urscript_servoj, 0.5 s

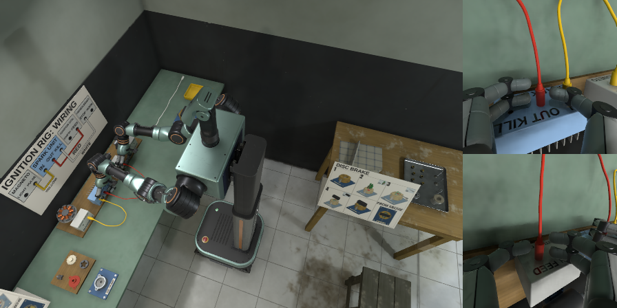R joints 45 -14 45 20 -87 -88, 620 13 48, -2 50 -87, -12 86 50, 23, tips 0 -20 130, 12 20 131, -12 20 130. L joints 42 -12 54 -27 -98 -90, 617 197 47, -1 31 -95, 9 95 31, 24, tips 0 21 129, 12 -19 131, -12 -20 130. Torso joints 781. Base. Camera -229 529 1433, 18 -49 -85, -94 -33 -1
servoj([0.7770, -0.2390, 0.7903, 0.3511, -1.5098, -1.5381]) # right
rq_move(209) # right
set_thumb([0.000, -0.020, 0.130]) # right
set_index([0.012, 0.020, 0.131]) # right
set_middle([-0.012, 0.020, 0.130]) # right
servoj([0.7324, -0.2146, 0.9368, -0.4758, -1.7171, -1.5714]) # left
rq_move(207) # left
set_thumb([0.000, 0.021, 0.129]) # left
set_index([0.012, -0.019, 0.131]) # left
set_middle([-0.012, -0.020, 0.130]) # left
set_torso([0.781])
set_base([0.000, 0.000, 0.0000])

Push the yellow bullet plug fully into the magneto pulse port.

servoj([0.7142, -0.2247, 0.9956, 0.3554, -1.6417, -1.4874]) # right
set_thumb([0.000, -0.021, 0.129]) # right
set_index([0.012, 0.019, 0.131]) # right
set_middle([-0.012, 0.020, 0.131]) # right
servoj([0.7156, -0.2290, 1.0587, -0.4881, -1.8128, -1.6153]) # left
set_thumb([0.000, 0.022, 0.129]) # left
set_index([0.012, -0.020, 0.131]) # left
set_middle([-0.012, -0.019, 0.131]) # left
